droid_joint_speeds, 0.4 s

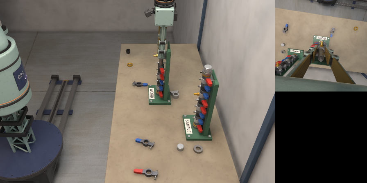R joints 0 44 91 0 46 0, 876 -1 286, -1 0 -100, 0 100 0, 35. Torso joints 159. Base. Camera 777 -1170 977, -1 78 -63, 100 1 -1

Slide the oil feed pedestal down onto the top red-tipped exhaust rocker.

[0.00, 0.09, 0.03, 0.00, -0.12, 0.00, 0.85, 0.000, 0.000, 0.000, 0.000]
